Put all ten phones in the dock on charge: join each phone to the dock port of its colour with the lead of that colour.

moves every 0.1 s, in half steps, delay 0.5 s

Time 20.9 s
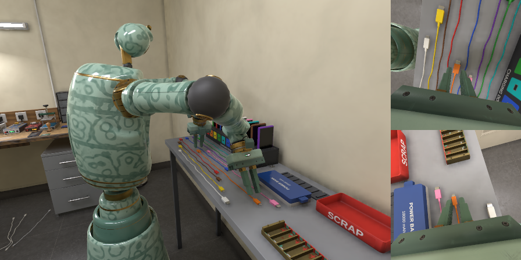C516 R540596398518585450406500466017e504517367 L499597513492598520594500534020e478520565

R498514499 L498516499
R500510500 L500510500
hold
hold
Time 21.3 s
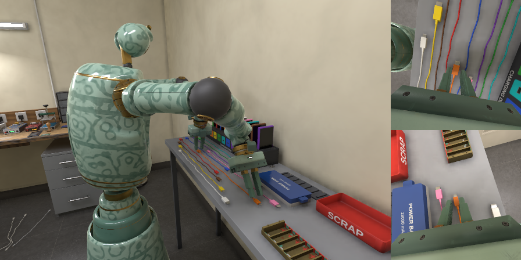C516 R542599398518585450406500466017e505518368 L500600513492598520594500535020e479522565

hold
hold
R499500502500500500483 L498504499500500500480
hold
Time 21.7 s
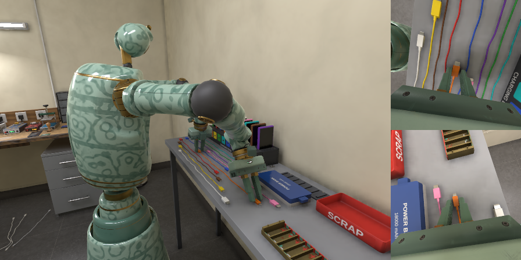C516 R542602398518585450406500465017e506519368 L500603513492598520594500535020e479524565

hold
R498500499 L497504500499502502500
R497490500 L497494498
R498464503 L499468494
R495436514502500501500 L500440493500502500500
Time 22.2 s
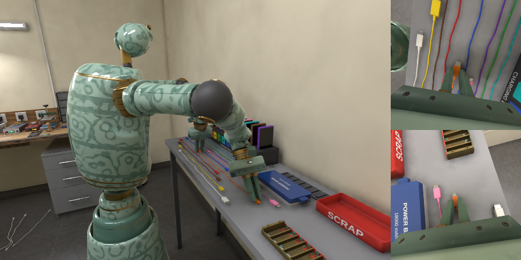C516 R542602398518585450406500465011e506519368 L500603513493598520593499536015e479524565

R488416528508502503500 L500422497500510500500
R482414543515502506500 L498428506500520500500
R477430562525500510500 L496456517500528500500
R473444574532500513500 L493480524500534500500
R471452580536500515500 L491490530500536500500
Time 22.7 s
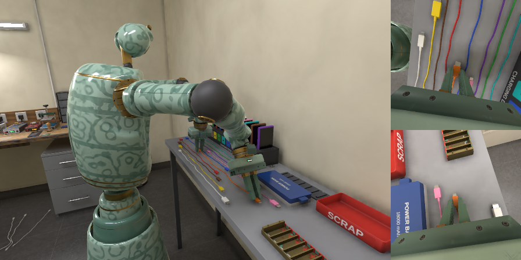C516 R542599398518585450406500465011e505518368 L500600513493598520594500535015e479522565

R468452580536500515500 L493488531500538500500
R468452580536502515500 L491490530500538500500
R470450582539502515500 L492490529501538498500
R472452585539500515500 L492490529501538498500
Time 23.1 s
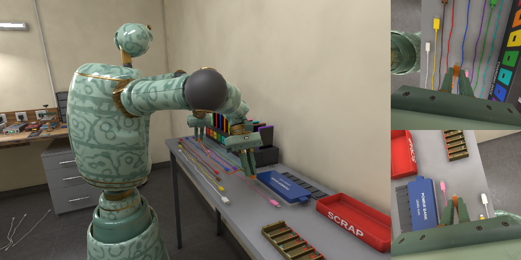C516 R538582407515590460406500465011e502512366 L500587514496598520597500522015e477512567

R478452587537500513500e512490514 L491488528500536500500
R482454592537502513500e516490519 L489490529500536500500
R487456596539502515500e520494524 L492490529500538500500
R492460599539500515500 L492490529500538500500
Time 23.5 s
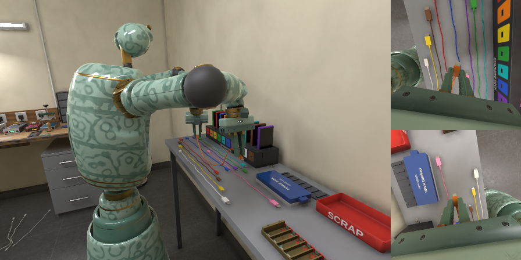C516 R532572424506598484406500465011e502511366 L498585520501598521600500495015e474507572

R497460603539500515500 L492488529500538500500
R500460605539500515500 L491490528500536500500
R502460606539502515500 L491490528500536500500
R503460604537502513500 L491490528501536498500
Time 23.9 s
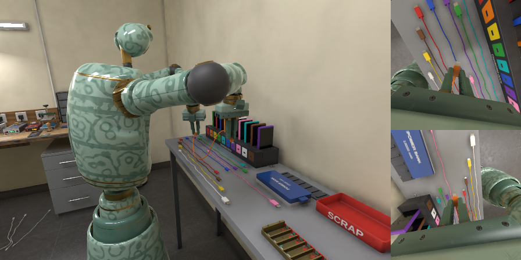C516 R528562442497599510406500465011e505509368 L497583526507598520595500468015e469503578

R502458606539502515500 L492490529501538498500
R502458606539500515500 L492490529500538500500
R505460608537500513500e530516555 L495496531500538500500
R510462612535502512500e530516562 L502508536500538500500
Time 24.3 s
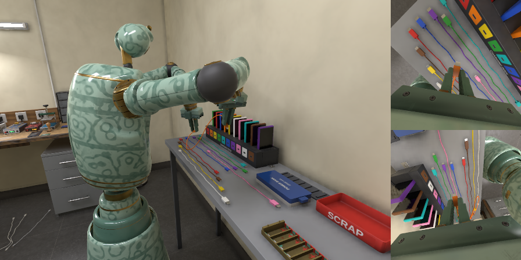C516 R527553463486593535406500465011e510509375 L495581532512598517582500443015e463500585

R518468615531502512500e530518572 L512528542500534500500
R525476615525502510500 L526552550501530498500
R533482613520502507500 L538566551501524498500
R536488613517502504500 L542560544500516500500
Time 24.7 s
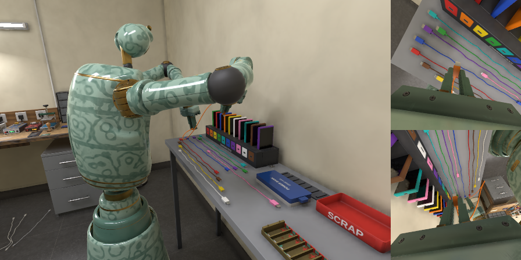C516 R528545484478579558406499465011e517512385 L493579538516598513564500423015e456498591

R540494611512502504500 L544542535500510500500
R539506608510502502500 L543520525
R537524597509502501500 L537504516
R531548571506504502500 L523498506
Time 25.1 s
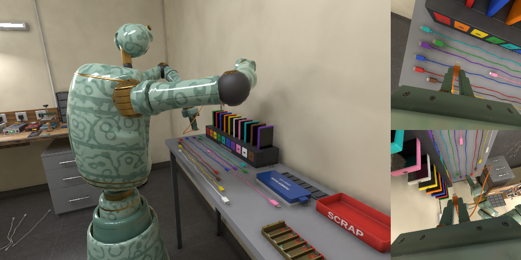C516 R531538507472563573406499465011e523515400 L496585546519598509542500409015e450501597

R522560545
R512562521
R504550508
R502526501
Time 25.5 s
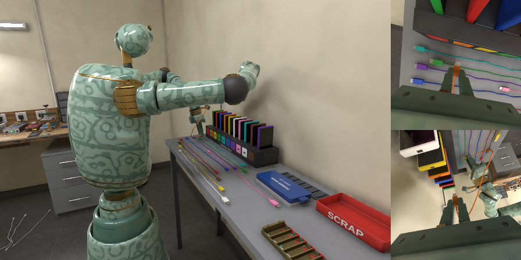C516 R539536530470555578407499464011e527518422 L505594554519598507534500406015e451507597

hold
R498500499
hold
hold
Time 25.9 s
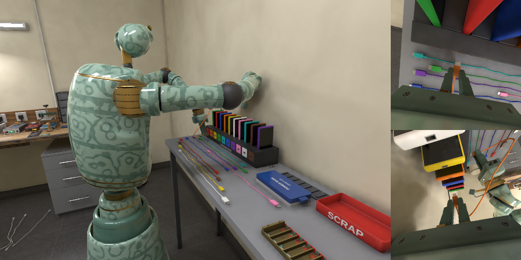C516 R544547541470553580406500465011e526525433 L508594555519598507534500406015e452508597

hold
R498512499500498500500 L511498505501500498500
R497526498500498497500 L524498512502500497500
R497528498 L525498510
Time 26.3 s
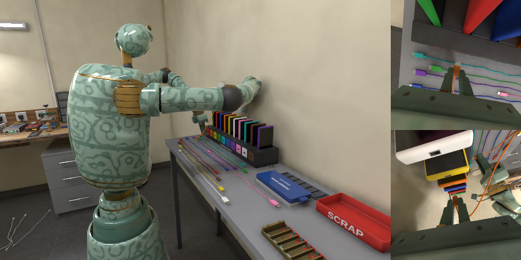C516 R545550541471553580406500466011e526526434 L508594555519598507534500406015e452508597

R498516499 L517498507
R498506499
hold
hold
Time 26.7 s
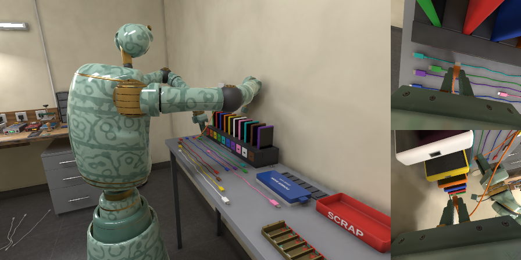C516 R545551541470553580406500465011e526527434 L509594556520598508534500406015e452508597

hold
hold
R500500500 L501498498
R500502500 L503498500
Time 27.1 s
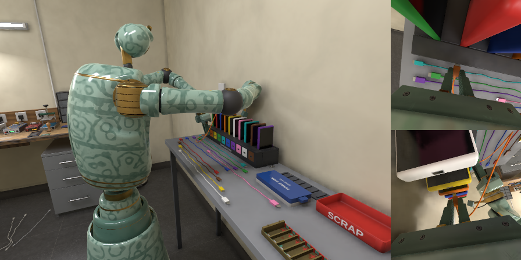C516 R544556541471553579406501465011e525529433 L513594558521598508534501406015e453508596

R500508500 L509498501
R500512500498500499500 L515500506501500498500
R499518502496500499500 L521500508502500497500
R499526502494500498500 L526500511502500494500
R499532502493500500500 L529500511
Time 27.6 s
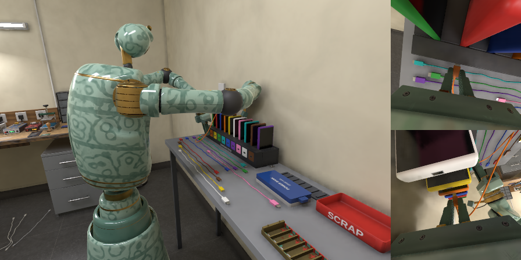C516 R544556541471553579406501465011e525529433 L513594557521597508534501406015e454508596

R500530503493498500500 L531500512501500491500
hold
R499530502 L525500510
L525500510503500492500
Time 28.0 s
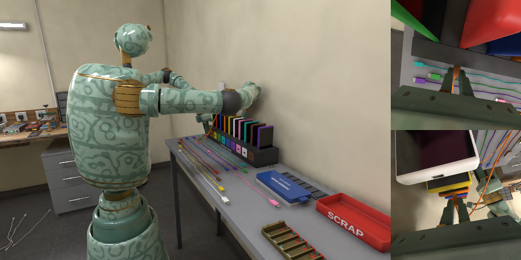C516 R544557541471554579406501465011e525530434 L514594558520598509535501406015e454508595

hold
hold
L529500511501502496500
L532500510500502497500
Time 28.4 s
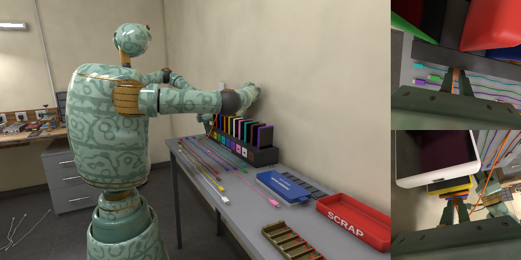C516 R544558541472554579406502465011e525530434 L515594558520598509535501406015e455509595

L532500510501500496500
hold
hold
R502516501496498502500 L515502506500500497500
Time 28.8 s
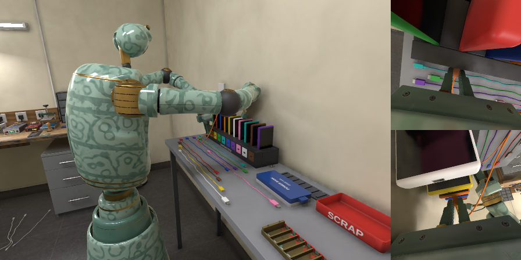C516 R544558541472554579406502465011e525530434 L515594558520598509535501406015e455509595

R500506500502498504500 L504502501499500502500
R500502500502498504500 L501502498
R500502500500500500510 L501502498498502499510
L501502498498502499500
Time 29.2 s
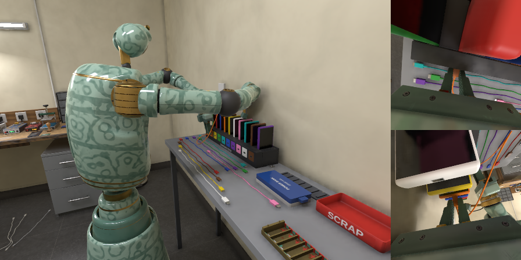C516 R544558541472554579406502465011e525530434 L515594558516598508535502406015e456509594

hold
hold
R498496496 L498494499
R506482477 L494472498
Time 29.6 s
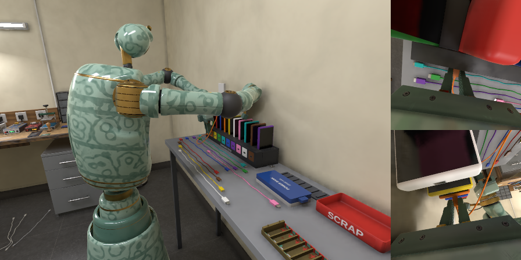C516 R544558540470552580406500465011e525531433 L515593558515599507535502406015e456508594

R513466458 L485446497501498498492
R501444450494500498500 L462436491503494500500
R482430449488500496500 L437438485503488500500
R471430441482500495500 L418442482506482499500
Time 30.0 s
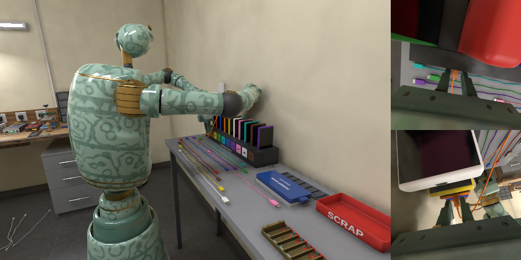C516 R545558541470552580406501465021e525531433 L515594558515599507534501406025e456508594

R470440423479500492500 L412446475507478497500
R481468404479500492500 L428458467507472497500
R493492391479500492500 L447472461508466499500
R501512386480498493500e484472418 L471488458508464499500
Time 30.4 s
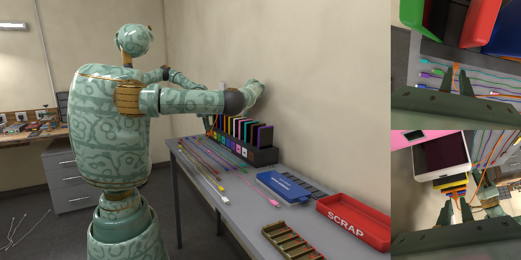C516 R546551534471554579406501465021e526527427 L512585557516598508536501407017e452503596

R503516383480498493500 L489496456509464497500
R502516382480498493500 L498500454509464497500
R502514382480500493500 L502500455509464497500
R502516385480500493500 L501502457507464497500
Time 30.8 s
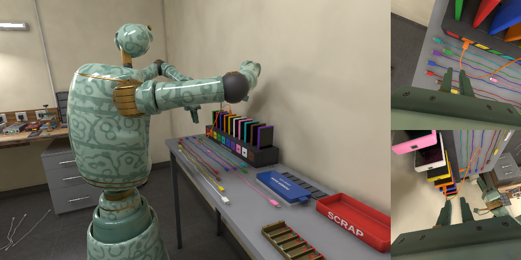C516 R540539518474565571406501465021e526515413 L495574552517598514550503414017e445495598

R502516385479500495500 L499502456507464497500
R502516385479498495500 L499502456508464496500
R503516383480498493500 L499502456509464497500
R503516383480498493500 L504504459509464497500
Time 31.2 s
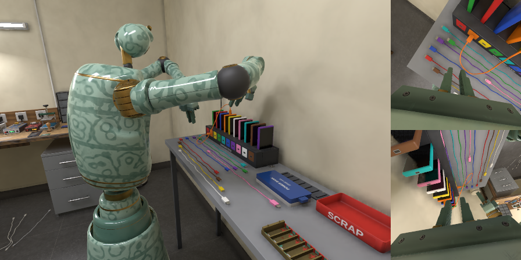C516 R540542494478576561406501465021e521510396 L492572543515596525571507430017e454491589

R505516384480500493500 L510506461508464496500
R506520387477500494500 L515510461508466496500
R508528386476500493500e462502454 L522512462509466497500
R513538387472498491500e463506462 L530516465509464497500
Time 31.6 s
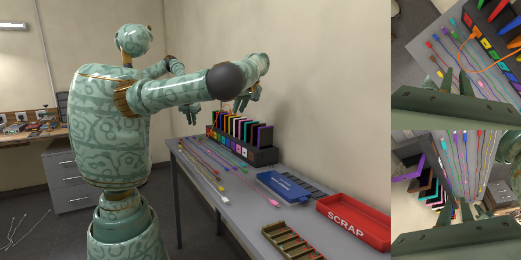C516 R541545470482585550406500465021e514509381 L492572534510594534587508452017e465491577

R516548389471498489500e467510467 L536520466508464496500
R520558397469500488500 L539524469509464494500
R524564402466500489500 L541524470509464494500
R525572408465500488500 L540524467508466496500
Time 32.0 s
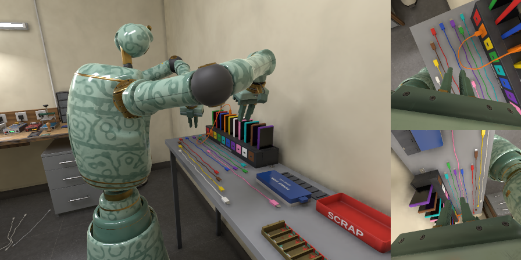C516 R542549446486592538406500466021e505510369 L494574526502591542597508477017e473493565

R529578413465498488500 L539526469508466496500
R531580417465498488500 L534538472508470496500
R530580421465500488500 L526552479505478496500
R522578437472500491500 L515560489504488498500
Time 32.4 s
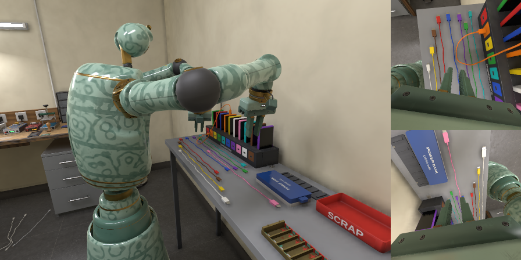C516 R545559423493598519406501466021e498512361 L502578518493588547600506505017e479499552

R514576456481500492500 L505556496501496498500
R507570476489498495500 L498534499
R501560491
R500536500
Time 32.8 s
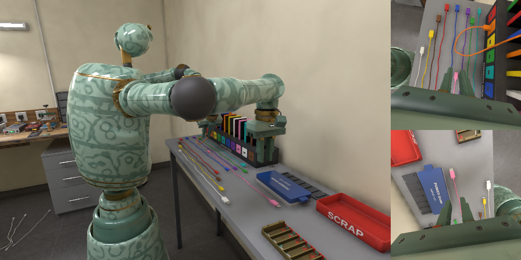C516 R550574405501600495406500465021e496516359 L510584512484585550596501529017e483507539

hold
hold
hold
R500514497 L503514502
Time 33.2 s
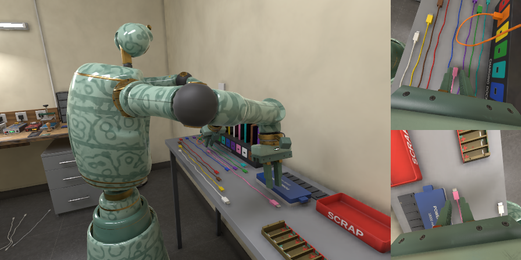C516 R554590395506598481406499465021e497520360 L512595510482584550594500534017e484515535

R500528497 L505530506
R501530498 L504532505
R500522500e505498503 L500524500
R497516500 L498516499
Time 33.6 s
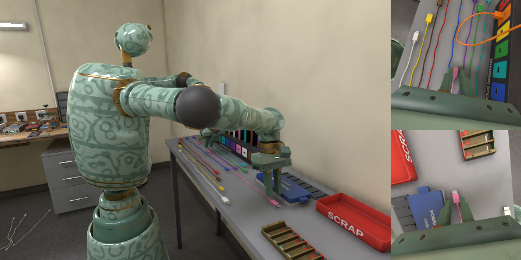C516 R554595395507598480406499465021e498521361 L512595510482585550594500534017e484515535

R497512500 L498516499
R500510500
hold
hold
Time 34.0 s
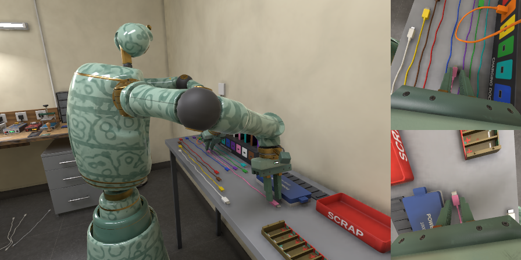C516 R554600395507598480406499465021e498522361 L513599511482585550594500534017e485519534

L500502500
R500500500500500500479 L500502500500500500483
hold
hold
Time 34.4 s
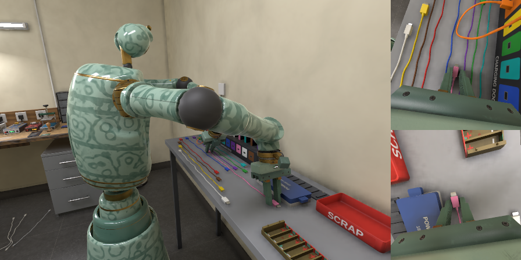C516 R554603395507598480406499465021e499522362 L513602511482584550594500534016e485521534

hold
hold
R500480503 L500480497
R498452506 L500452493497500500500
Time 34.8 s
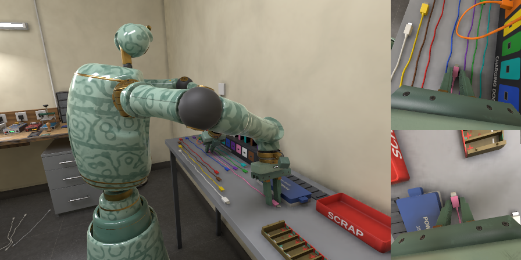C516 R554602395507598480406500465015e499522362 L513602511482584551594499534015e485521534

R493426517500496500500 L502424490494500498500
R486418527500490500500 L504410488488500496500
R482432536500478500500 L504418488480500493500e490450546
R479458541500470500500 L504436491471498489500
R478474546499464502500 L504448491466498486500
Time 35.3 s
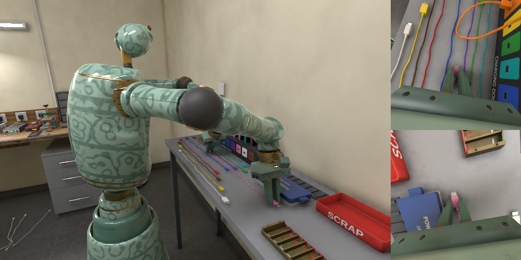C516 R554601395507598480406499465015e499521362 L513601511482584551594500534011e485520534

R479476548500464500500 L504448491465500488500
R476478549502464501500 L504448491465500488500
R476480549502464501500 L503450492465500488500
R477482554500462500500 L505450493463500487500
